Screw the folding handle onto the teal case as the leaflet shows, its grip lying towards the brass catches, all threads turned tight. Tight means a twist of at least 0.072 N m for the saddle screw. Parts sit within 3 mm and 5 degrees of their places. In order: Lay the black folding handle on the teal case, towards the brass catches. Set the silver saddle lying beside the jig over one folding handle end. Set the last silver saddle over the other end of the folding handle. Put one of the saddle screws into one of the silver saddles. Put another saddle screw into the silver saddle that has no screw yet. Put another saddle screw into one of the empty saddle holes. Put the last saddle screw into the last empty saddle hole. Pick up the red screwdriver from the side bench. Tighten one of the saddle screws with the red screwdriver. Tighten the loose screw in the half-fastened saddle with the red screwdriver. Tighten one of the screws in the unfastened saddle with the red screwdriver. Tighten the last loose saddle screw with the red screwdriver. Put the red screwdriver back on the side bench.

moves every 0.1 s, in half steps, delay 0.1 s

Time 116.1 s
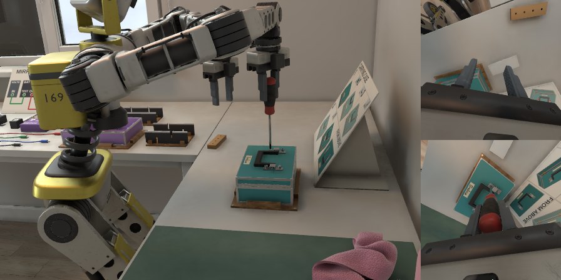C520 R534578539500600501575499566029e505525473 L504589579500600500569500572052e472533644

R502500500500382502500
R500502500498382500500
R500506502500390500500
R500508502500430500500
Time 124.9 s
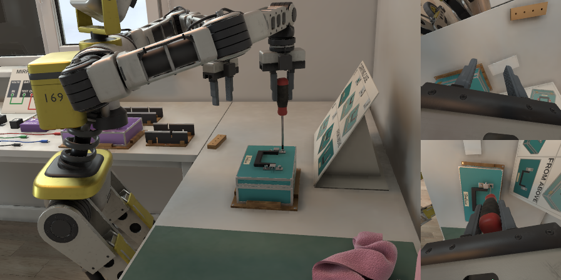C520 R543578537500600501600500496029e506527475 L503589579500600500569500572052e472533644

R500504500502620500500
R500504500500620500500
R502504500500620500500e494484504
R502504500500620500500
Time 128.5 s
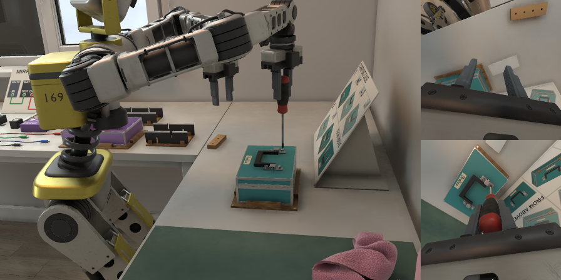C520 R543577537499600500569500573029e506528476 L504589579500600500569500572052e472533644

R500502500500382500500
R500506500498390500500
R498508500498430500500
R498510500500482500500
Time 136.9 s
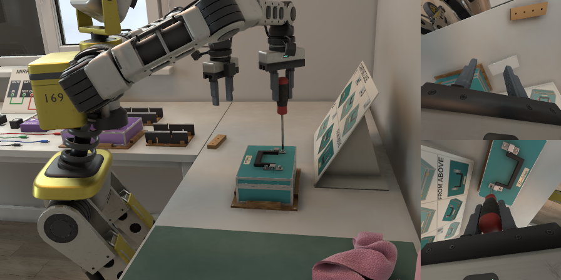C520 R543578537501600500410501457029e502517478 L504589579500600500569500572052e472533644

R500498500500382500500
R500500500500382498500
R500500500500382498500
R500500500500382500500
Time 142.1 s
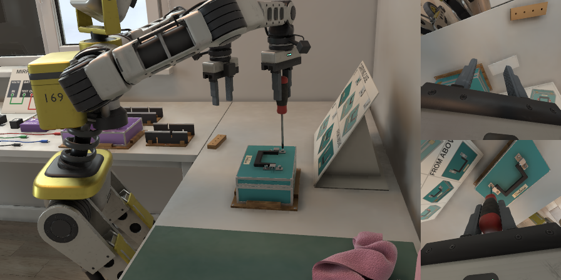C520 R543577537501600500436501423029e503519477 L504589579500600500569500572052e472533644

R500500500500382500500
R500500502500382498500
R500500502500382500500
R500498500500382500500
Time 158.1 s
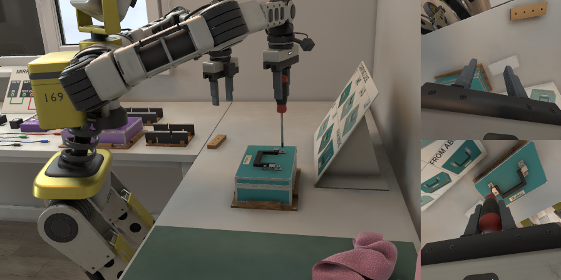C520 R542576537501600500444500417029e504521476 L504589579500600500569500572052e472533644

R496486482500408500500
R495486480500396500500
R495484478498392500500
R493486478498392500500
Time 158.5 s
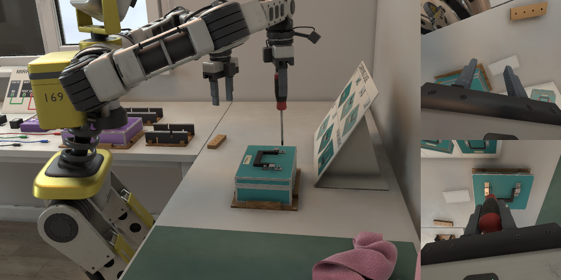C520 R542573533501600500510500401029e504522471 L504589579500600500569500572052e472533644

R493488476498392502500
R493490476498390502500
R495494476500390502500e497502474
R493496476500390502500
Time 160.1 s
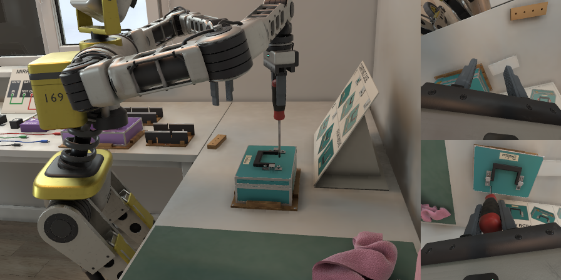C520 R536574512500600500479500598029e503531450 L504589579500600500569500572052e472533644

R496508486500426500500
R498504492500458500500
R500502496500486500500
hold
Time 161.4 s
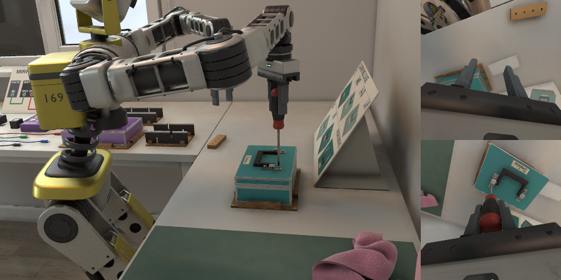C520 R535578509499600499468501595029e503534446 L503589579500600500569500572052e472533644

R500504500500620500500
R500504500502622500500e496488494
R500504500502622500500
R500504500502622500500
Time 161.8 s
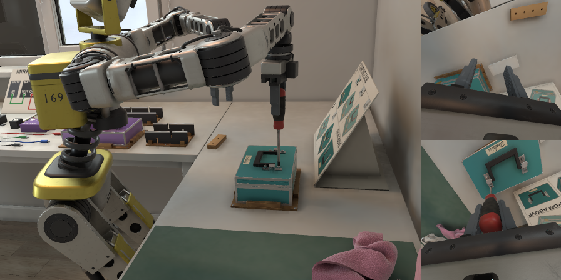C520 R536578509499600500554500584029e502532446 L503589579500600500569500572052e472533644

R498504500500620500500
R498504500502620500500
R498504500502622500500
R500504502502622502500e496486498
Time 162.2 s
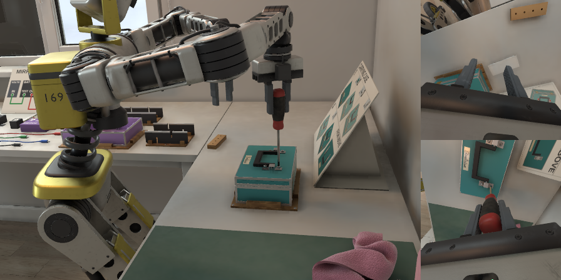C520 R535578509500600501599500511029e502531445 L503589579500600500569500572052e472533644

R500504502502620502500
R498504502500620500500
R498504502502620500500
R500504502502622500500
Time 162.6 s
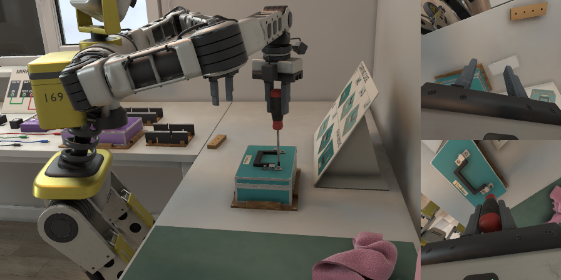C520 R535578509501600501578500438029e501527445 L504589579500600500569500572052e472533644

R500504502502622502500
R500504502502620500500e496482504
R500504502502620500500
R500504502502622500500
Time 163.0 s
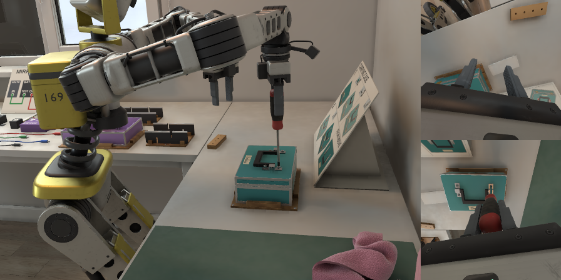C520 R535578509502600500489500401029e500524446 L503589579500600500569500572052e472533644

R500504502502622500500
R500504502500620500500
R502504502500620500500
R502504502502612500500e494480506
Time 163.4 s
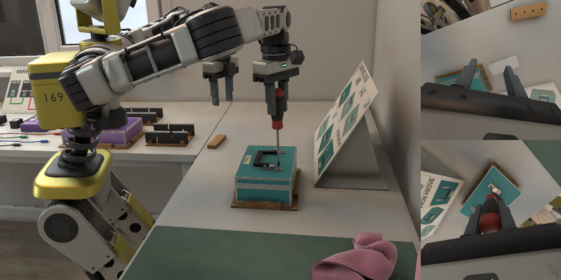C520 R535579509501600499415501447029e499521447 L503589579500600500569500572052e472533644

R500504500502572500500
hold
hold
hold
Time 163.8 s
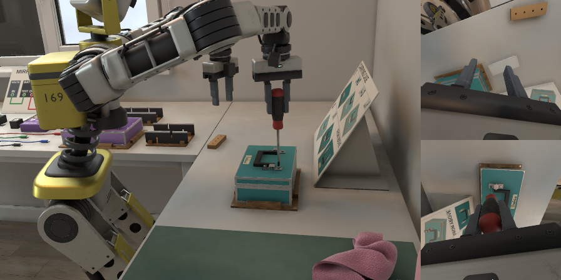C520 R535579509501600499400501497029e499518448 L503589579500600500569500572052e472533644

R500496502500452502500
R500490502500404502500
R500490500500384500500
R500494498502382500500
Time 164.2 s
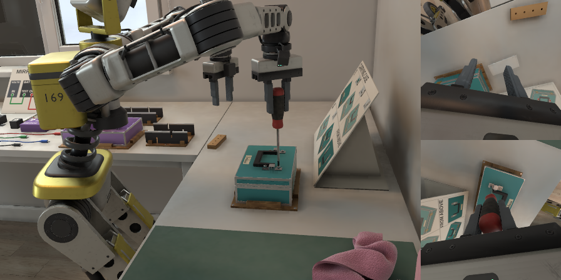C520 R535578509500600499407500464029e499520448 L504589579500600500569500572052e472533644

R498498500500382500500
R500500500500382500500
R500500500500382500500
R500500500500384500500
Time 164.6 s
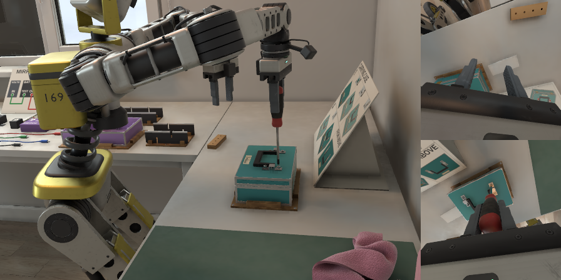C520 R535577509501600500469501405029e500524446 L504589579500600500569500572052e472533644

R500500500500384500500e502508498
R500500500500382500500
R500500498500382500500
R500500498500382500500
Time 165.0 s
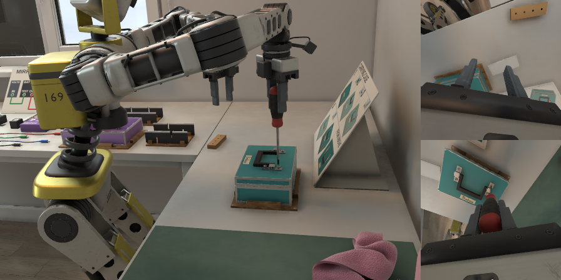C520 R535577509501600501553500415029e501526445 L504589579500600500569500572052e472533644

R500500500500382500500
R500498500500382500500
R500500500500382500500
R502500500500382500500e502506502
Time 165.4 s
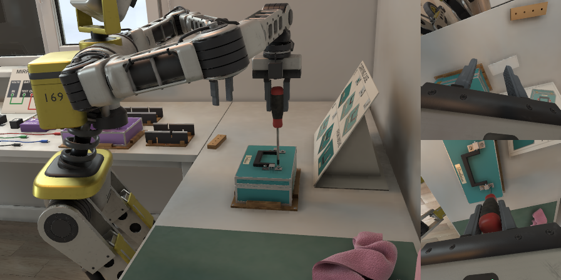C520 R535577509500600501599500486029e501530445 L504589579500600500569500572052e472533644

R502500500500382500500
R500498502500382500500
R500500502500382500500
R500500500500382500500
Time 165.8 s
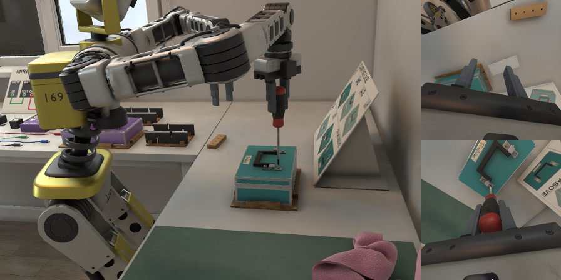C520 R535577509499600501574500568029e502532446 L504589579500600500569500572052e472533644

R500502500500382500500
R500506500498390500500
R500508502498432500500
R500510500500484500500
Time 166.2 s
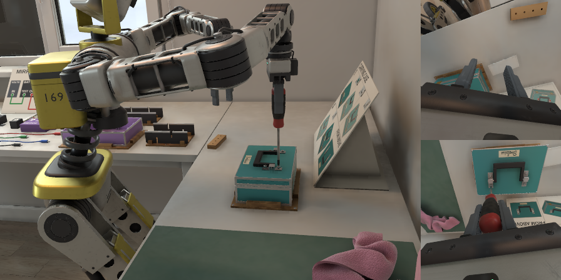C520 R535578509499600500497500600029e503534446 L504589579500600500569500572052e472533644

R500508500500544500500e498494498
R500504500502592500500
R500504500502614500500
R500504500502618500500
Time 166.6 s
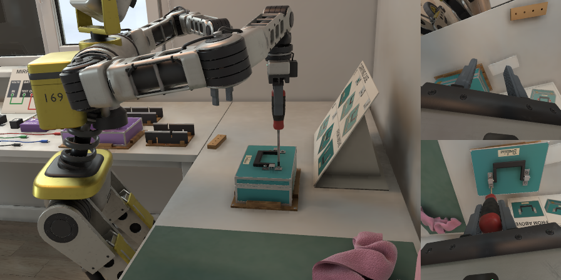C520 R535579509499600499520501598029e503534446 L503589579500600500569500572052e472533644

R498504500502620500500
R498504500502620500500
R498504500502620502500e496488496
R500504500502620502500
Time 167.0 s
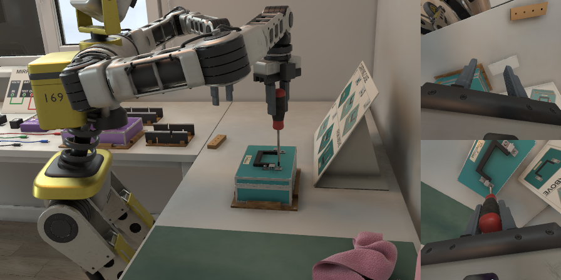C520 R535579509500600501588500547029e502532445 L504589579500600500569500572052e472533644

R498504502502620502500
R498504502502620500500
R498504502502620500500
R500504502502620502500
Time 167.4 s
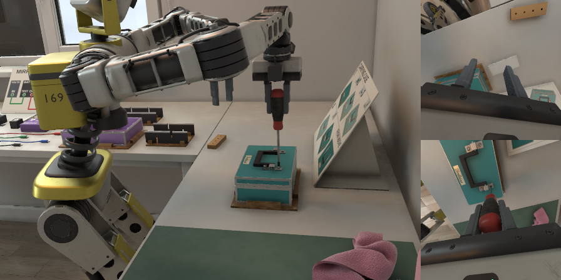C520 R535579509501600501593500462029e501530445 L504589579500600500569500572052e472533644

R500504502502620502500
R498504502502620500500e496484500
R498504502502620500500
R500504502502620500500
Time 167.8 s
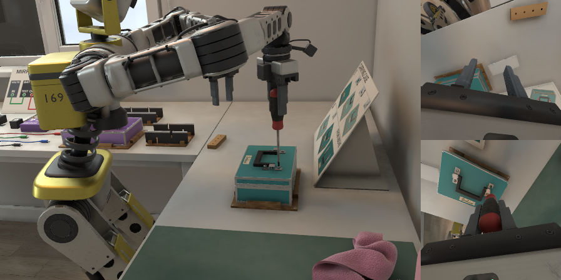C520 R535579509501600500530500405029e501527445 L504589579500600500569500572052e472533644

R500504502502620500500
R500504502502620500500
R500504502502618500500
R500504502502618500500e496482506
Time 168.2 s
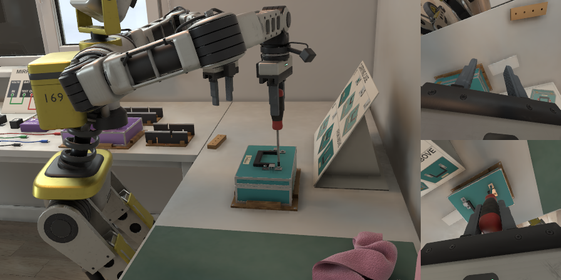C520 R535579509502600499445500417029e500524446 L503589579500600500569500572052e472533644

R500504502502620500500
R500504502502612500500
R500504500502570500500
R500504500502526500500
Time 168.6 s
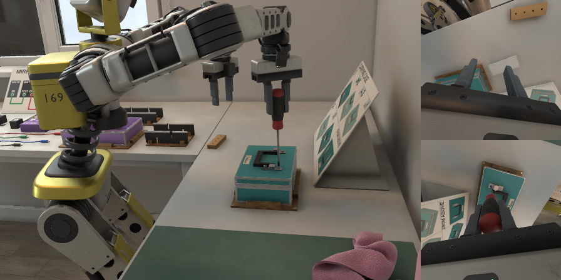C520 R535579509501600498401501487029e499521447 L503589579500600500569500572052e472533644

hold
hold
R500496502500452502500
R500490500500404502500
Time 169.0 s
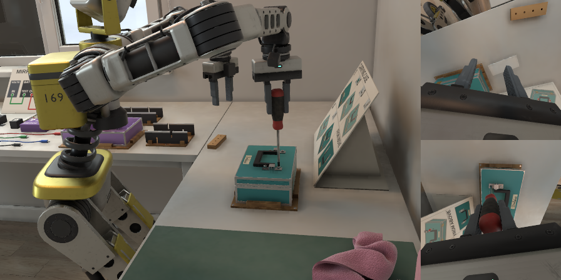C520 R535579509501600499400501498029e499520447 L503589579500600500569500572052e472533644

R500490500502384500500
R500496498500382500500
R500500500500382500500e502510496
R500500500500382500500
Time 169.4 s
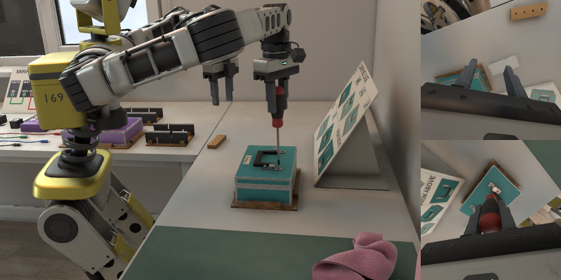C520 R535577509501600500431501428029e500523446 L504589579500600500569500572052e472533644

R500498500500382500500
R500498500500382500500
R500500500500382500500
R500500498500382500500
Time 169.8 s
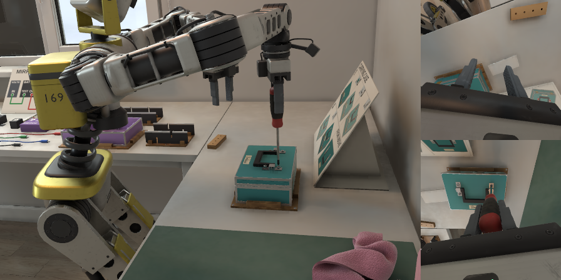C520 R535577509501600501512501401029e501526446 L504589579500600500569500572052e472533644

R500500500500382500500
R500500500500384500500e502508500
R500500500500384500500
R500500500500382500500
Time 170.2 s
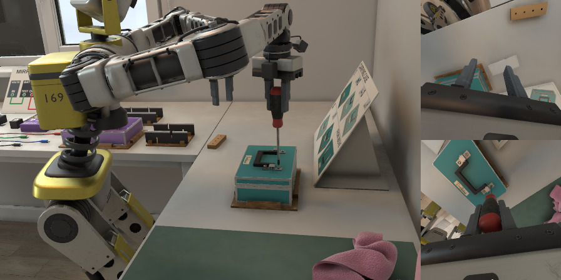C520 R535577509501600501577500437029e501529445 L504589579500600500569500572052e472533644

R500500500500382500500
R500500500500382500500
R500500500500382500500
R502500500500382500500e502502504
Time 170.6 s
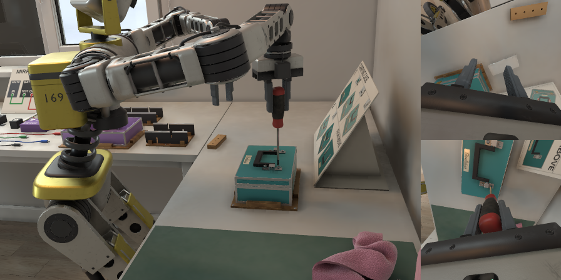C520 R535577509499600501596500530029e502532445 L504589579500600500569500572052e472533644

R500498500500382500500
R500498500500382500500
R500504500500382500500
R500506502498390500500
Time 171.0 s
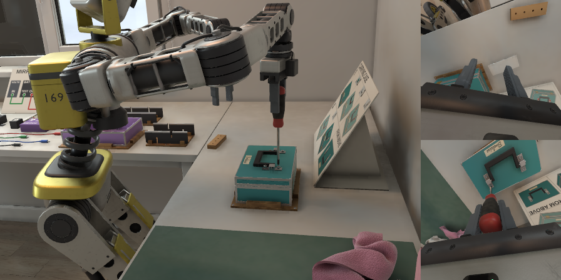C520 R535577509499600501538500592029e502533446 L504589579500600500569500572052e472533644

R500508502498430500500
R500510500500482500500
R500508498500544500500
R500504500502594500500
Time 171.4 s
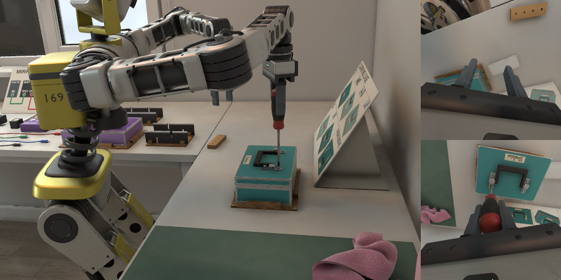C520 R535579509499600499488501599029e503535447 L504589579500600500569500572052e472533644

R500504500502616500500
R500504500502620500500e496490494
R498504500502620500500
R498504500500620500500
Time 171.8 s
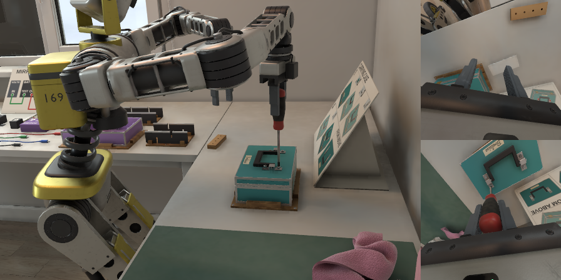C520 R535579509499600500560500580029e502534446 L503589579500600500569500572052e472533644

R500504500502620502500
R500504500502620502500
R498504502502620500500
R498504502500620500500e496486498
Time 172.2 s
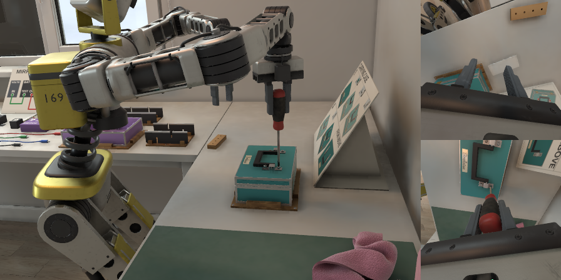C520 R535579509500600501600500505029e502532445 L503589579500600500569500572052e472533644

R500504502502620500500
R500504502502620500500
R500504502502620500500
R500504502502620500500
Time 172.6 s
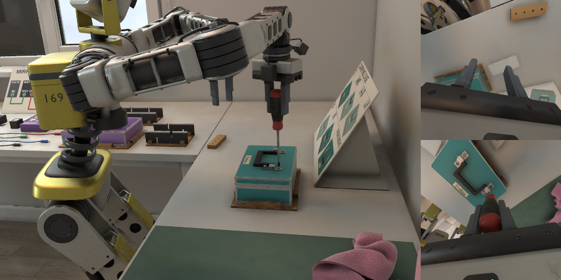C520 R535579509501600500567500426029e501529445 L503589579500600500569500572052e472533644

R500504502502620500500
R500504502502620500500e496484500
R500504502502620500500
R500504502502618500500
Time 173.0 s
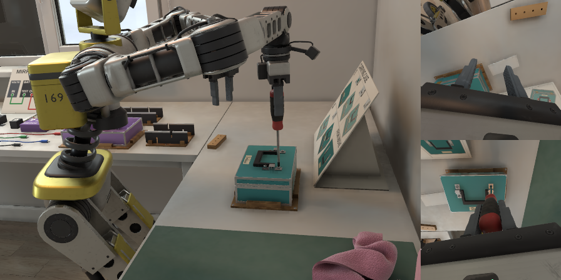C520 R535579509501600500486500401029e501527446 L504589579500600500569500572052e472533644

R500504502502618500500
R500504502502620500500
R500504502502620500500
R500504502500610500500
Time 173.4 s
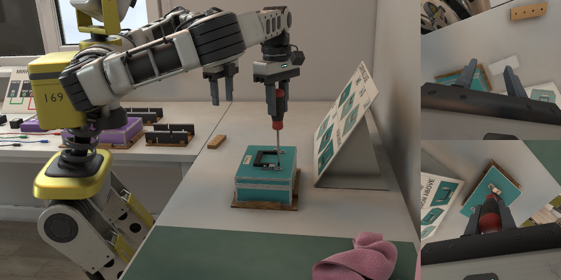C520 R535579509501600499415500448029e500524447 L503589579500600500569500572052e472533644

R500504502500570500500
R500504500502528500500
Re498496498
hold
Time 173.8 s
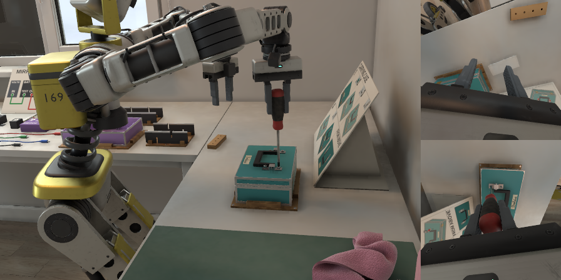C520 R535579509501600498400501498029e500522447 L503589579500600500569500572052e472533644

hold
R500496502500450500500
R500490500500402500500
R500490500502384500500
